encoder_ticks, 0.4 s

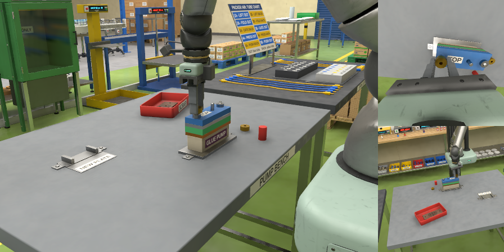R joints -19 35 -42 112 32 46 127, 500 -115 127, 0 0 -100, 20 -98 0, 28. Torso joints 582. Base. Camera 6 637 383, 54 -78 -32, -83 -56 -1
1833,2444,1573,3317,2412,2569,3496,28,582,0,0,2048

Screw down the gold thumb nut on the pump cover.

1895,2417,1657,3317,2341,2546,3206,43,582,0,0,2048
